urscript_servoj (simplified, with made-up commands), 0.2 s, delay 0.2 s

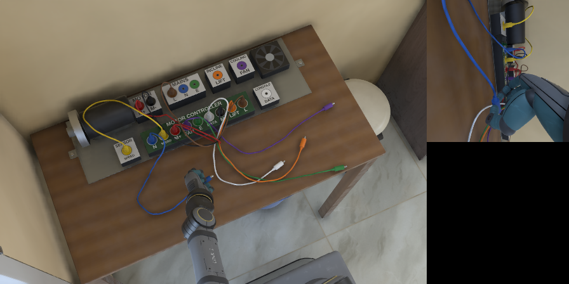R joints -96 56 -71 120 10 13 15, 475 127 50, 17 -57 -81, 98 21 5, 3, tips 15 27 90, 15 49 91, 5 37 54. Torso joints 493. Base. Camera 89 265 1424, 32 -13 -94, -41 -91 -1
servoj([-1.6766, 0.9736, -1.2375, 2.0983, 0.1831, 0.2207, 0.2573])
rq_move(245)
set_thumb([0.015, 0.027, 0.090])
set_index([0.015, 0.049, 0.091])
set_middle([0.005, 0.037, 0.054])
set_torso([0.493])
set_base([0.000, 0.000, 0.0000])

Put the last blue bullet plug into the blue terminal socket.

servoj([-1.6918, 0.7673, -1.3750, 2.1217, 0.2308, 0.1374, 0.2919])
rq_move(255)
set_thumb([0.015, 0.031, 0.089])
set_index([0.016, 0.044, 0.089])
set_base([0.000, 0.000, 0.0001])
